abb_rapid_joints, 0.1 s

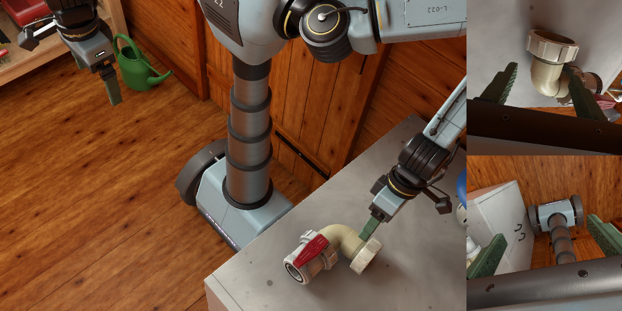R joints 114 6 -89 78 -67 98 -105, 420 33 382, 0 0 -100, 0 -100 0, 110. L joints 60 139 -106 134 83 -29 90, 110 520 114, 33 1 -94, 94 10 33, 71. Torso joints 408. Camera 614 665 1027, -35 -43 -83, -77 64 -1
T_ROB_R: MoveAbsJ [113.7,5.8,-88.6,78.5,-67.4,98.1,-105.4], vmax, fine, tool0;
T_ROB_R: g_MoveTo 110.0;
T_ROB_L: MoveAbsJ [60.2,138.5,-106.1,134.2,82.9,-29.4,90.2], vmax, fine, tool0;
T_ROB_L: g_MoveTo 71.0;
Set_torso [407.5];

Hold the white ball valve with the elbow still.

T_ROB_R: MoveAbsJ [113.7,5.7,-88.6,78.4,-67.4,98.1,-105.4], vmax, fine, tool0;
T_ROB_L: MoveAbsJ [62.8,134.8,-109.0,133.1,76.3,-29.6,96.4], vmax, fine, tool0;
